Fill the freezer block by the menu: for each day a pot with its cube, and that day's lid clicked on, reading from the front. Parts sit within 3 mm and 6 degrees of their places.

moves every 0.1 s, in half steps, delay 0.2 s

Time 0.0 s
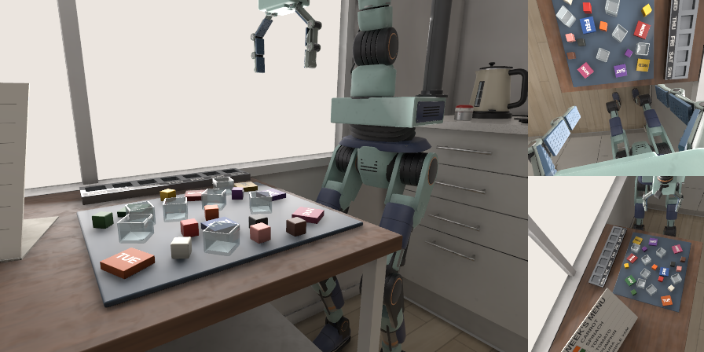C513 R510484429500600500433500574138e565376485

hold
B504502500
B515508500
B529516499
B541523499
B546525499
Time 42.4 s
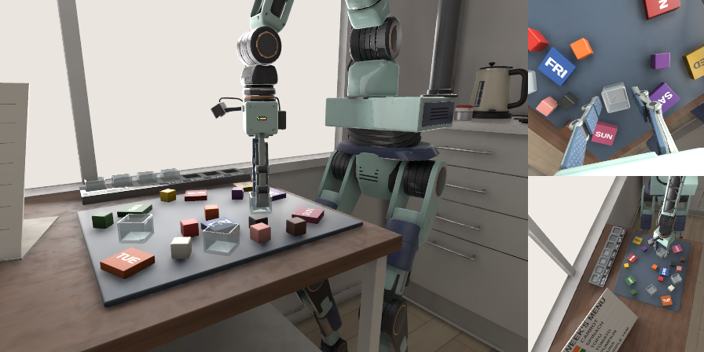C513 R497545408500600500489500599062e531398429

R500500500500500500460
R500500500500500500460
R500500500500500500460
R500500500500500500460
R500500500500500500490
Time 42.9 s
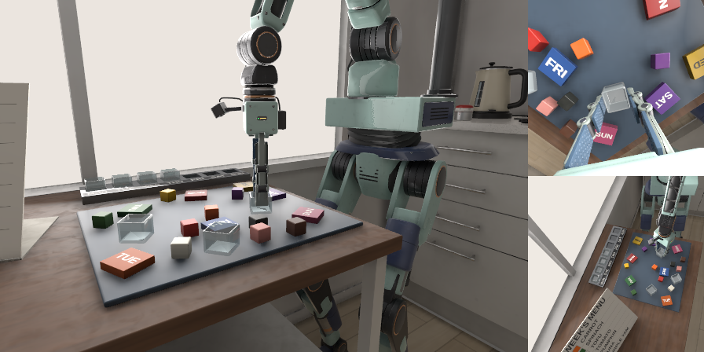C513 R497545408500600500489500599043e531398429

R500500500500500500490
R500500500500500500490
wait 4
R500488500
R499474502
R491460511502498501500
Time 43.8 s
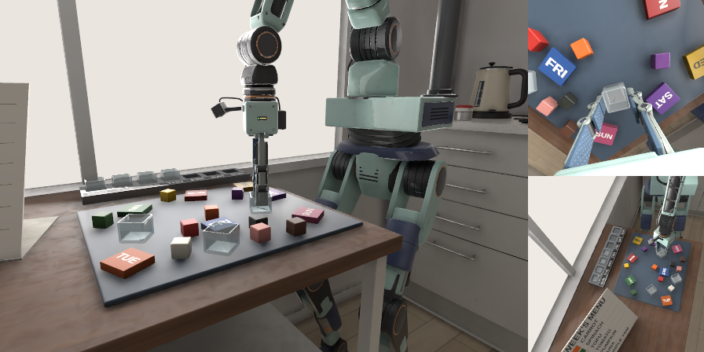C513 R497544408500600500489500599042e532397430

R480452526503494499500
R462456549501490498500
R444466572498486499500e482482549
R431484592500482500500e466492551
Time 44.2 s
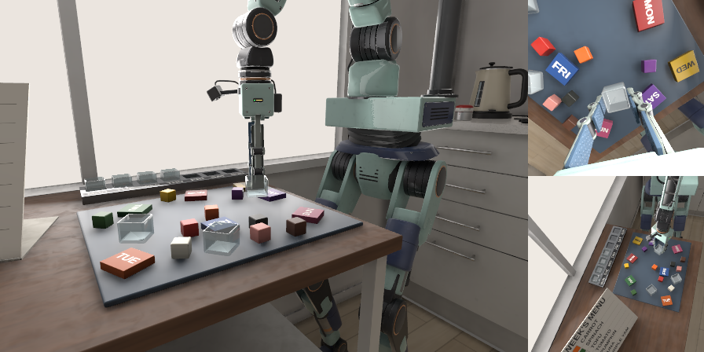C513 R492535414500600500485500599042e534392437

R421496604500480500500e452502556
R417500608500480500500e449510559
R418500606500480500500
R416500610502478501500
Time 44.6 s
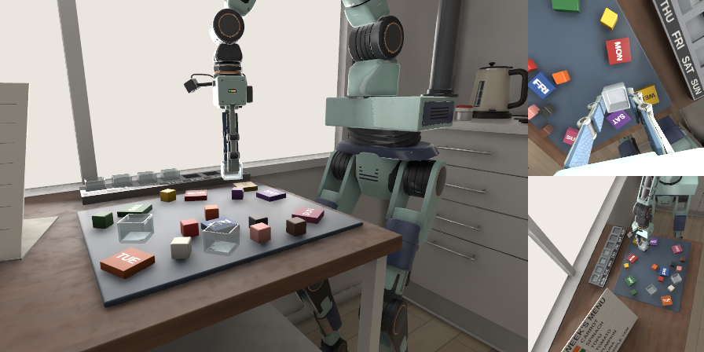C513 R476533436500600499471501596042e525392449

R417502608501478503500
R419502605499480502500
R422502602499482502500
R436508584500484500500
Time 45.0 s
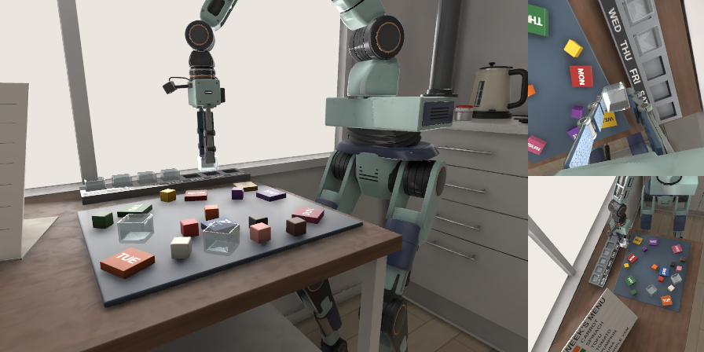C513 R458533460500600499456501590042e514396463

R455514559502488501500
R475518533
R490516513501498503500
R497510503
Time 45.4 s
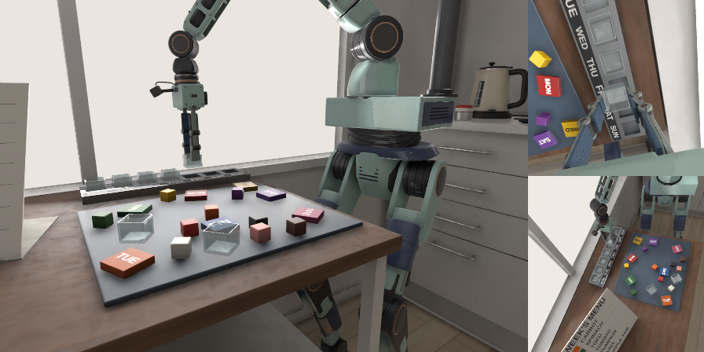C513 R447536474501600500448501585042e507402471

R498506499
R501504498
hold
hold
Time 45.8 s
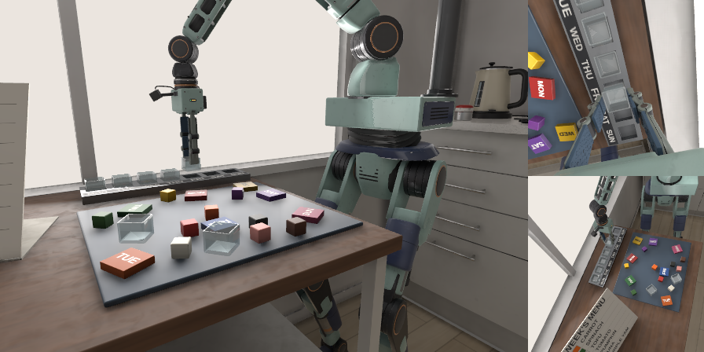C513 R447537474500600500448500585042e506403471

hold
R500508500
R500516500
R500520500
R500520500
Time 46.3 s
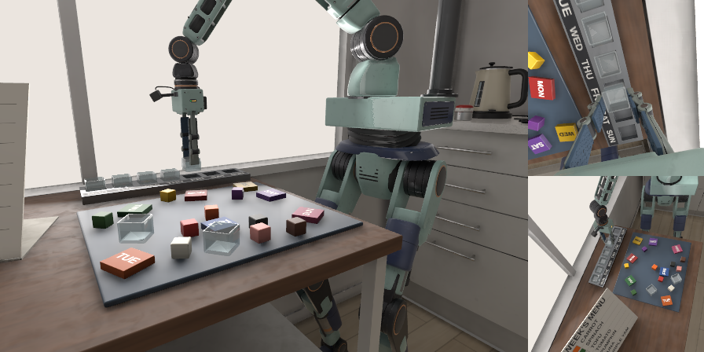C513 R447538474500600500448500585042e505404471

R500520500
R500520500
R500514500
R500510500
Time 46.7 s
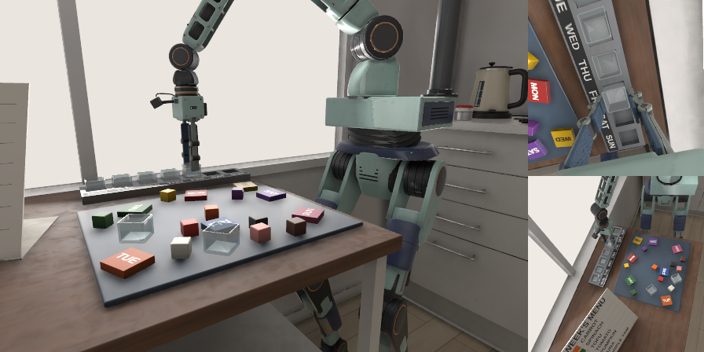C513 R447543474500600500448500585042e503407471

hold
hold
R500502500500500500519
hold
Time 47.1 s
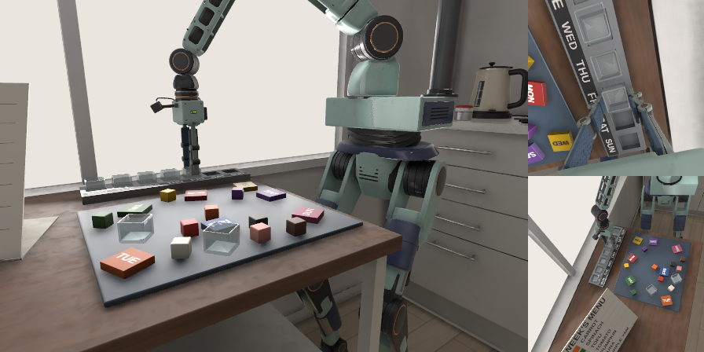C513 R447545474500600500448500585042e502408471

hold
hold
hold
hold
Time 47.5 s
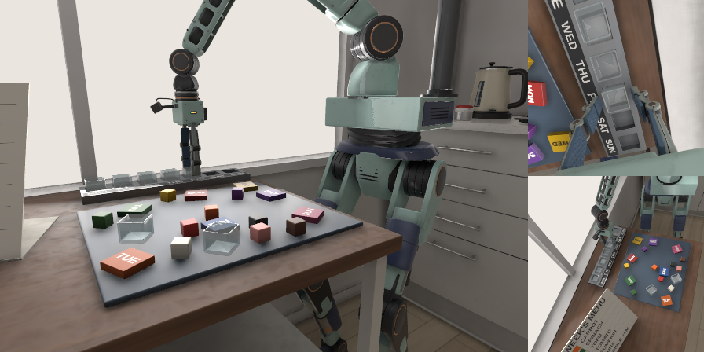C513 R447545474500600500448500585062e502408471

R500488500
R501474498
R501462492
R500458480500502500500
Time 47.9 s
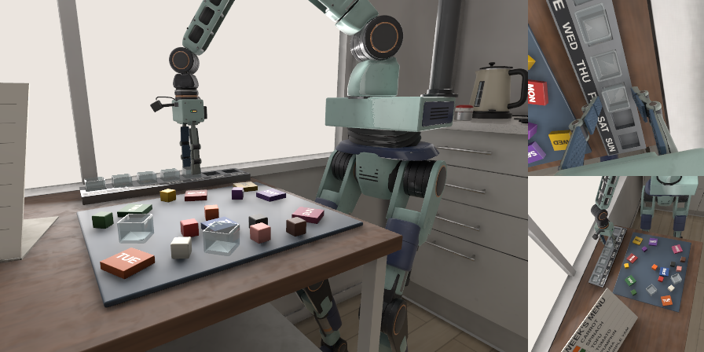C513 R447542474500600500448500585062e504406471

R497466455500508500500
R497478431500512500500
R497490405500516500500
R498498391501520498500
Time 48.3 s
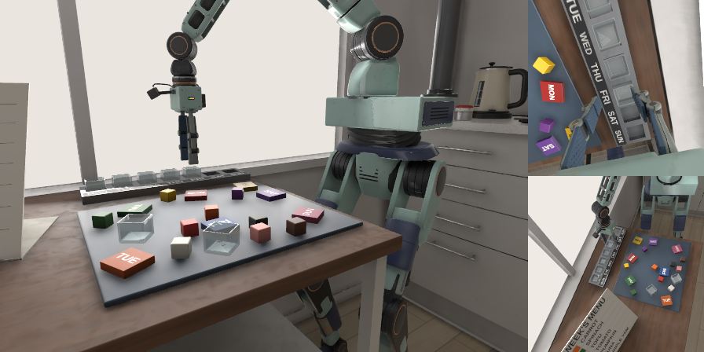C513 R447535464499600500452500588062e508402466

R498502382501520498500
R499500378500520500500
R499500380500520500500
R498500382500520500500
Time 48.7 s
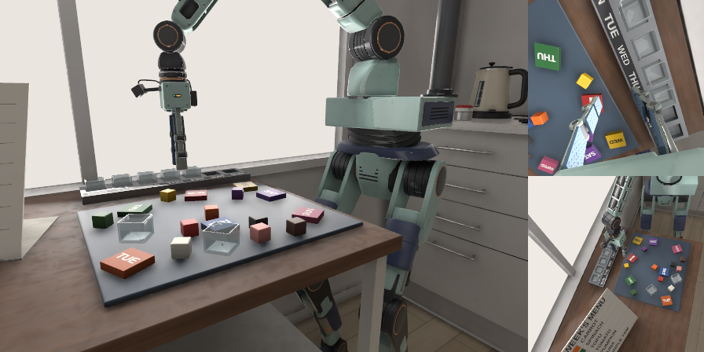C513 R446535439500600500466500594062e509405451

R498502382499520502500
R498502382499520502500
R498500382500520500500
R498502382500520500500
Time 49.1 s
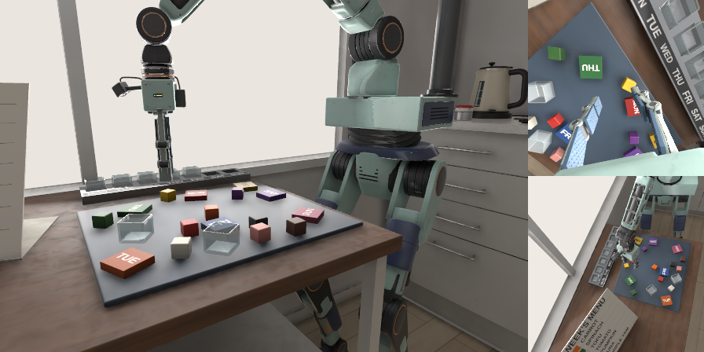C513 R446535412500600500482500598062e511412436

R498504382499520502500
R497508384497520501500
R498510402497516501500
R497510425499512502500
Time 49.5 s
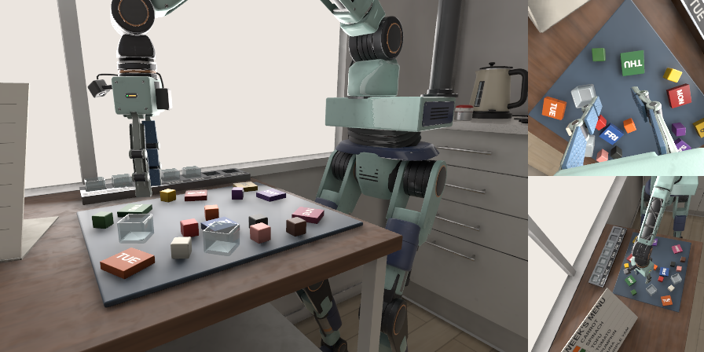C513 R445535386500600500497500600062e512424423

R498508449499508502500
R500506474498504499500
R499502491498502499500
hold
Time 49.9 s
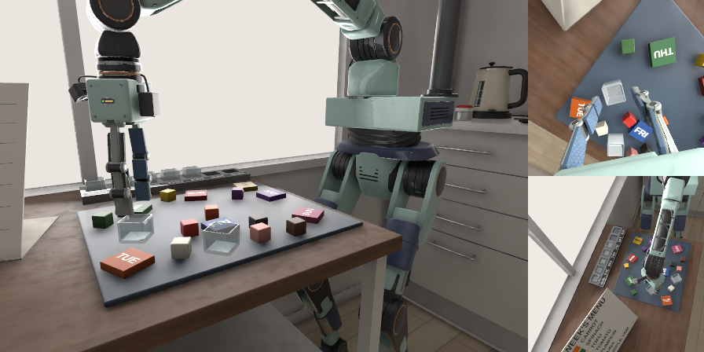C513 R445537374500600501504499600062e512432418

hold
R500510500
R500520500
R500526500
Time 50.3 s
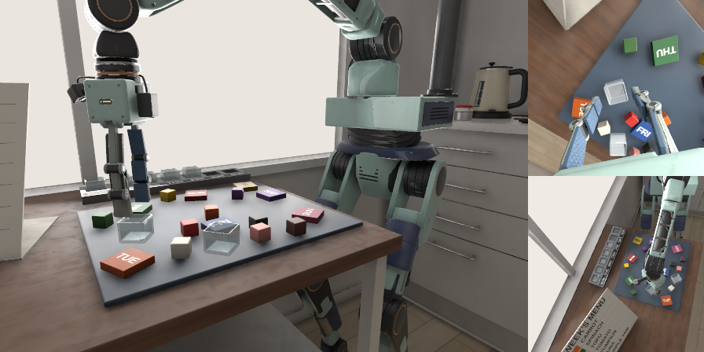C513 R445538374500600500504500600062e512433417

R500528500
R500524500
R500520500
R500510500
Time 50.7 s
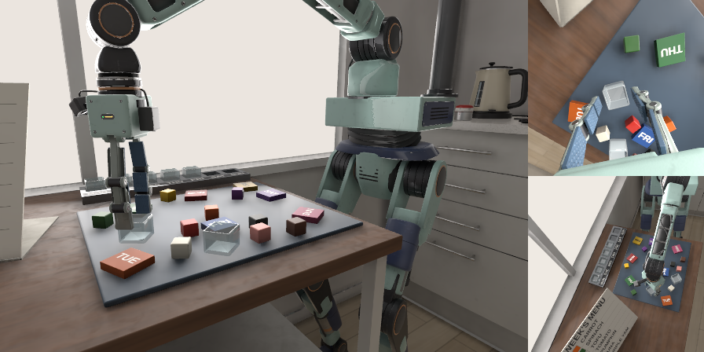C513 R445544374500600500504500600062e511436417

hold
hold
R500500500499500502460
R500500500499500502460
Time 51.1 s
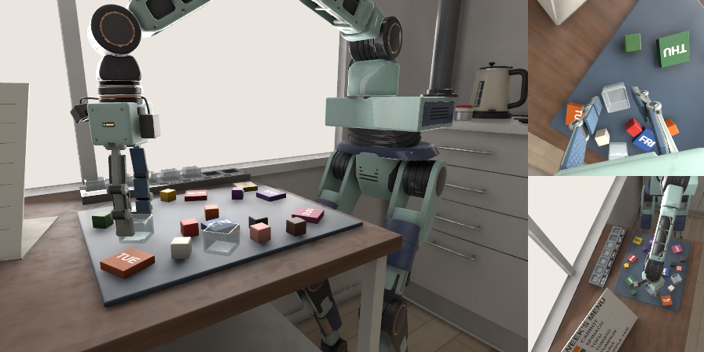C513 R445545374500600500504500600062e511437417

R500498500500500500460
R500500500501500498460
R500502500500500500460
R500502500500500500490
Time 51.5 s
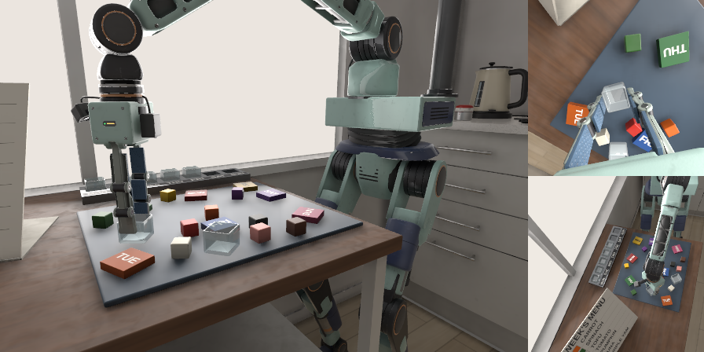C513 R445545374500600500504500600043e511437417

R500502500500500500490
R500502500500500500490
hold
hold
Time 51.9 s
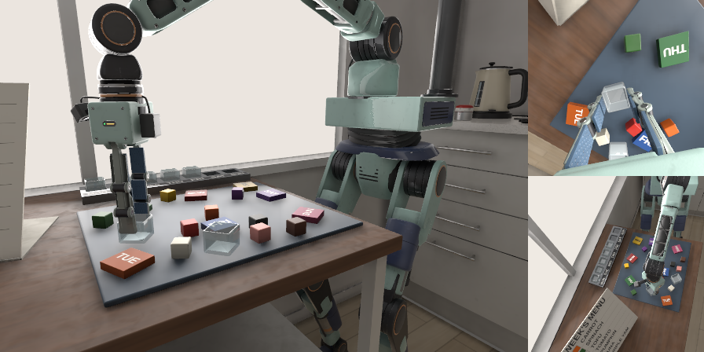C513 R445545374500600500504500600042e511436417

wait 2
R500490500
R499476502
R501458513500498500500
R504452532500494500500
R507456560500490500500
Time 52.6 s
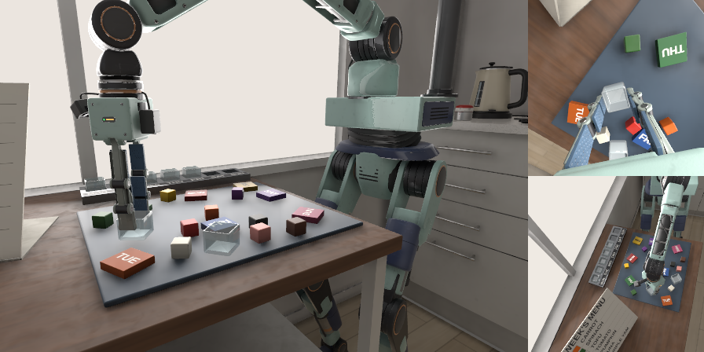C513 R445541374500600500504500600042e512432418

R513468588501486498500
R516482611501482498500
R517492624501480498500
R517498629501480498500
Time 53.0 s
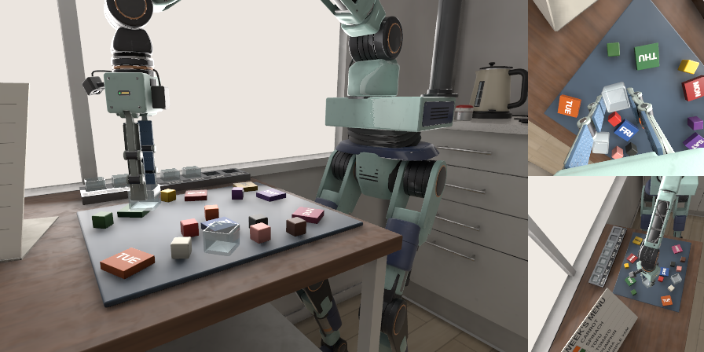C513 R447533390499600499495500600042e514416427

R516500631503480499500
R517500629503480499500
R520500632501480498500
R519498630500480500500
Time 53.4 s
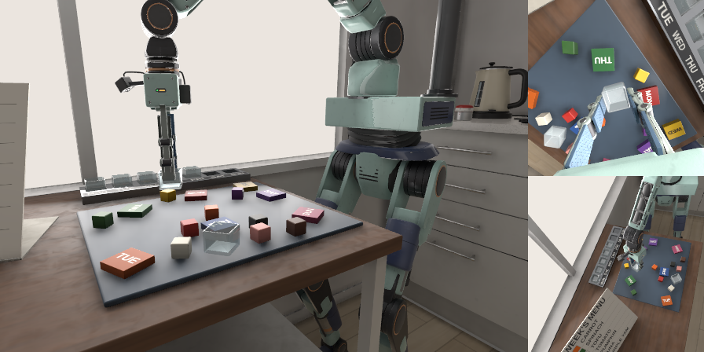C513 R451533419500600500479500598042e514404442

R517498629500480500500
R517500629501480498500
R517500629501480498500
R517500629503480499500
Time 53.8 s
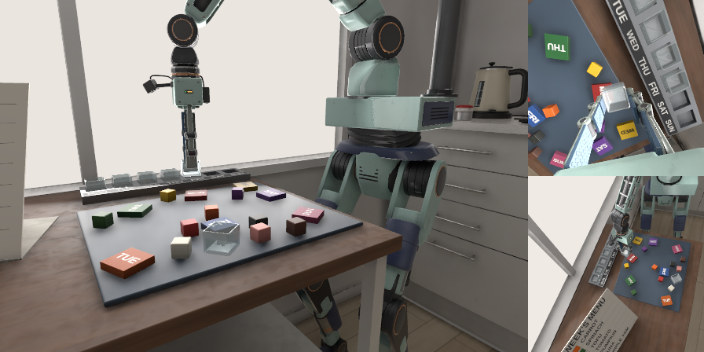C513 R455533447499600499464500593042e514398458

R517500620502482501500
R514508595500486500500
R509516571501488498500
R505516539
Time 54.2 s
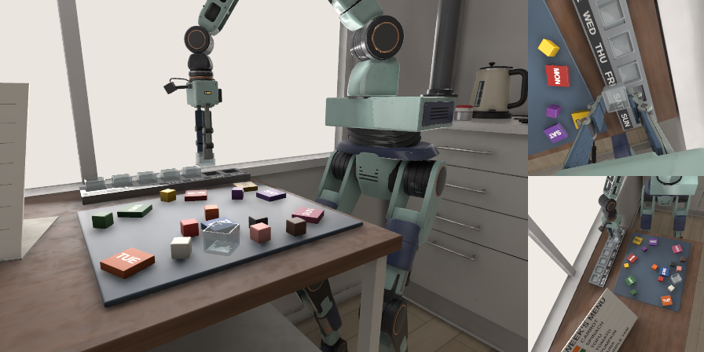C513 R459533475499600500451500587042e514395473

R502516516502498501500
R500512504
R499508502
hold
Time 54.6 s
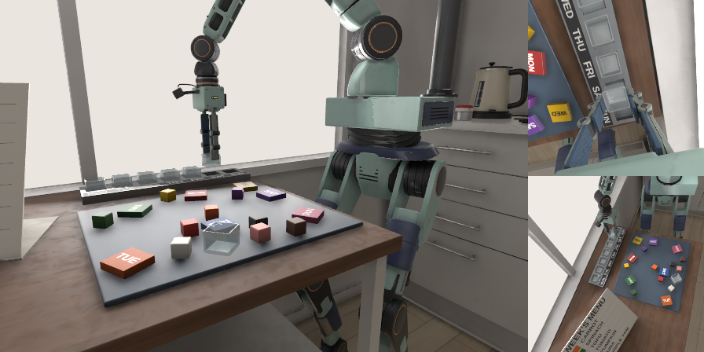C513 R460537482500600500448500585042e512397476

hold
hold
R500508500
R500514500
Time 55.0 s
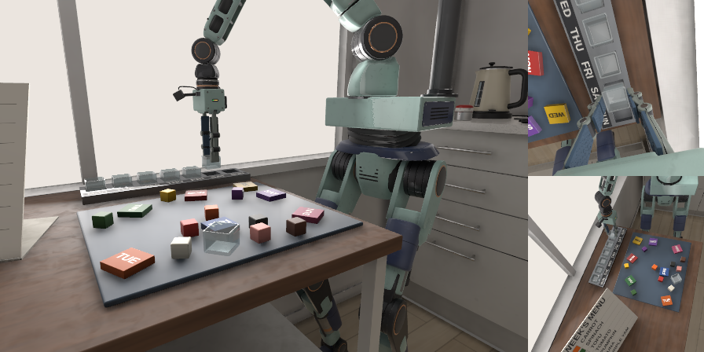C513 R460537482500600500448500585042e512397476

R501520498
R501522498
R500520500
R500518500
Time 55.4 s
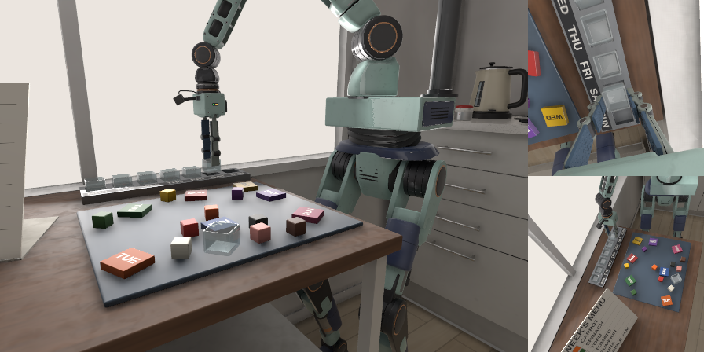C513 R460541482500600500448500585042e509399476

R500516500
R500512500
hold
hold
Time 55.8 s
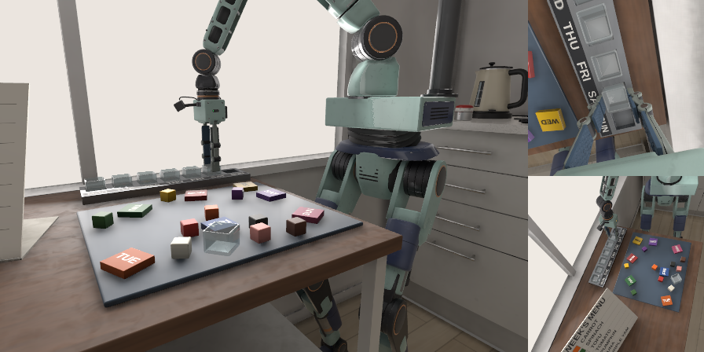C513 R460545482500600500448500585042e507401476

R500502500498500499519
hold
R500502500500500500500
R500500500
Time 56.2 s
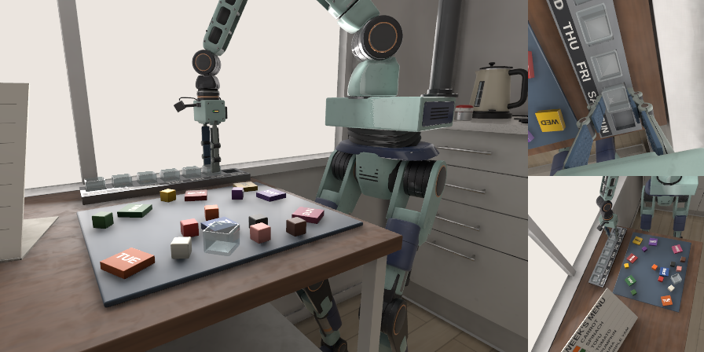C513 R460545482500600500448500585053e507402477

hold
hold
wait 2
R500488500
R501476498
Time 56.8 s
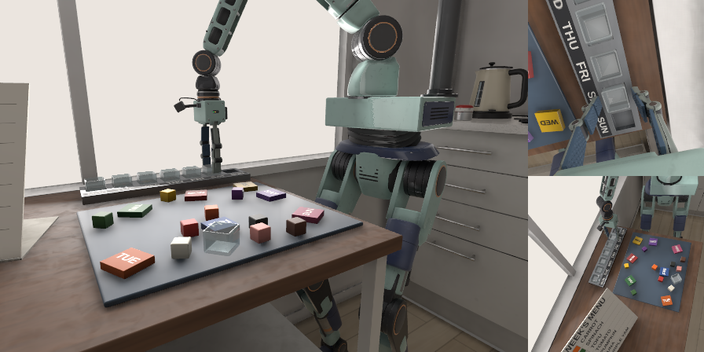C513 R460545482500600500448500585062e507402477

R503464488500498500500
R504458471500494500500
R512464442501490498500
R516478416501486498500
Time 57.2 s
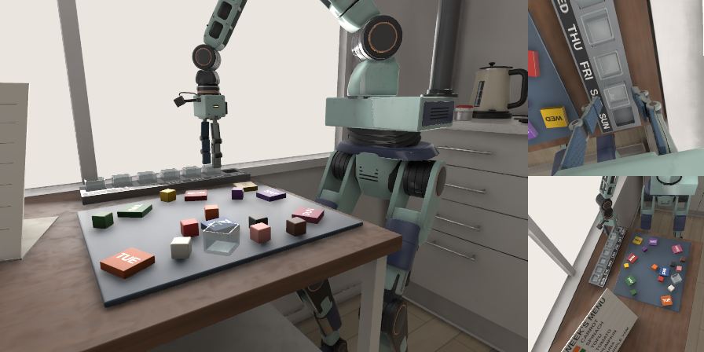C513 R460539480499600500447500585062e512397475

R519490397500482500500
R521496383500480500500
R523500379500478500500
R522502377500478500500
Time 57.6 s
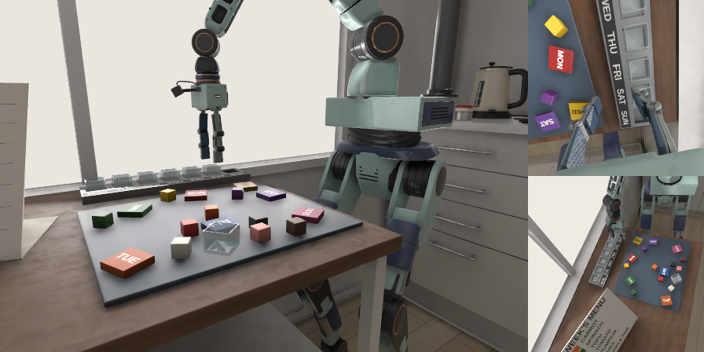C513 R464534461500600500437500578062e516394464

R524500376498478499500
R524500376498480499500
R523500379500480500500
R524502376500478500500
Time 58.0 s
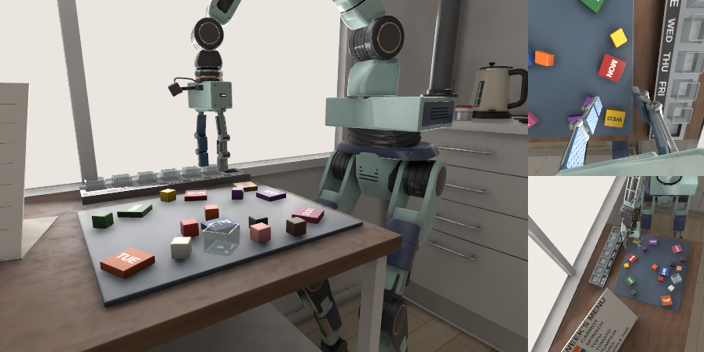C513 R469534434500600500425500566062e519395451

R523500379498478499500
R521500379498478499500
R523502379500480500500
R524502378499480502500
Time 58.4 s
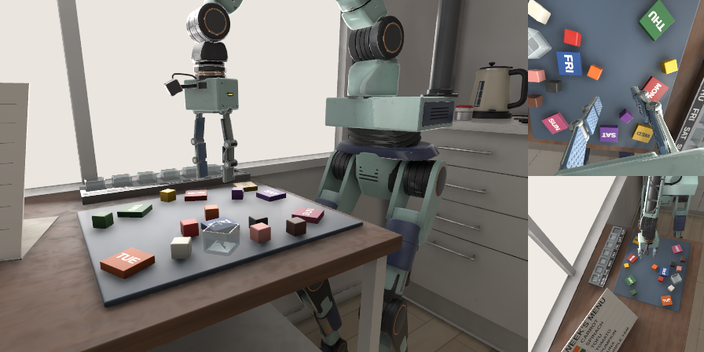C513 R474534406500600500415500553062e521400438

R524502376497480501500
R520506385498480499500
R519510399498482499500
R515512419497486501500
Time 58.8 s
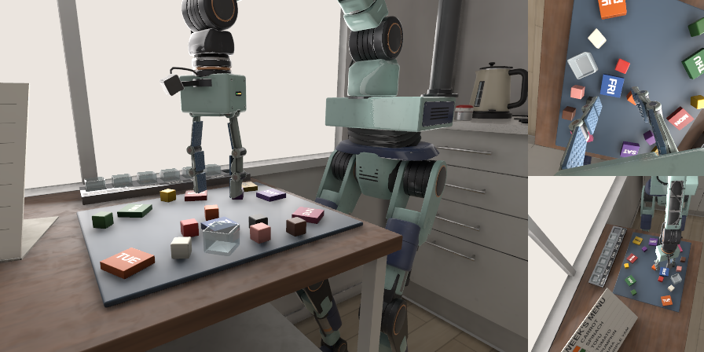C513 R479535379500600501408500539062e523408425

R510508450497492501500
R505504474499496502500
R501502492500498500500
hold
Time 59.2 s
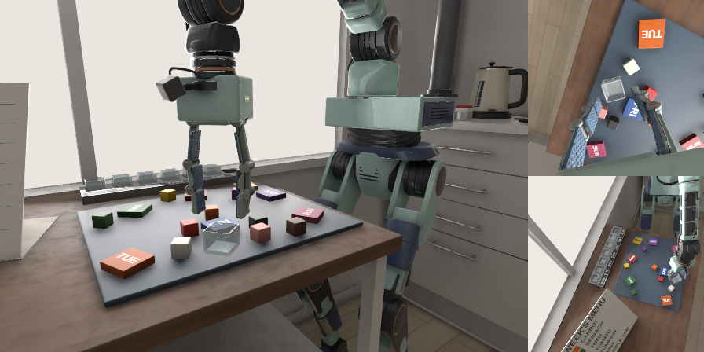C513 R482537364500600500405500531062e524414419

hold
R500500500
hold
hold
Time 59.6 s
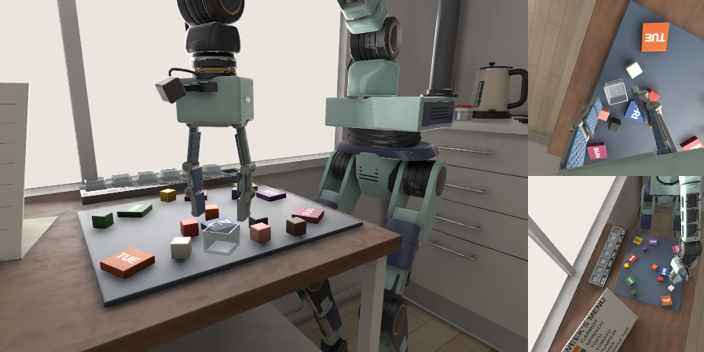C513 R482537363500600500405500530062e524414419

R500510500
R499520502
R499528502
R501530503
R500524500
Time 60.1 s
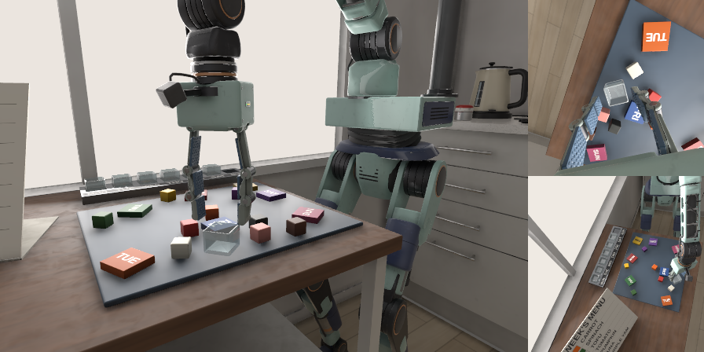C513 R482540364500600500405500530062e523416418

R500518500
R500510500
hold
hold
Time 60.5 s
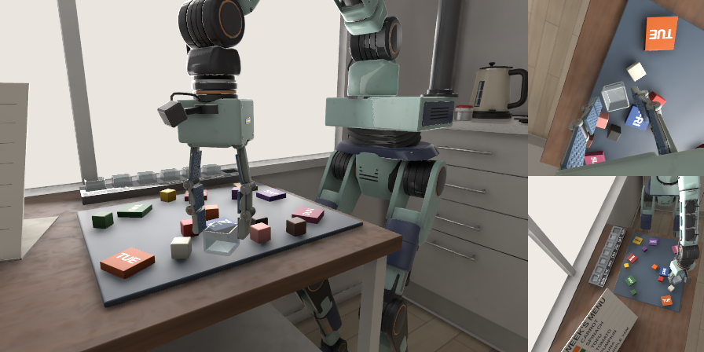C513 R482545364500600500405500530062e522419417

R500500500499500502460
R500500500500500500460
R500500500500500500460
R500500500500500500460
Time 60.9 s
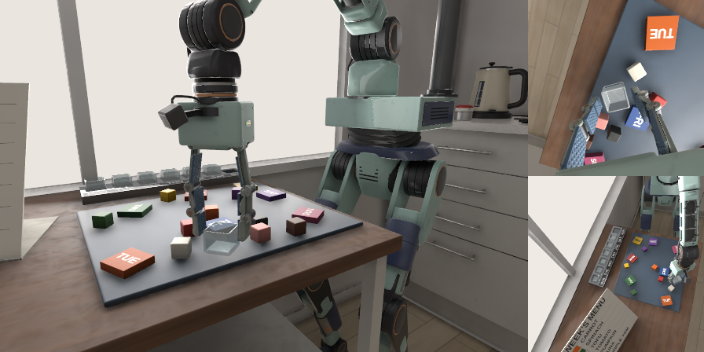C513 R482545364500600500405500530054e522418417

R500500500500500500490
R500500500500500500490
R500500500500500500490
hold
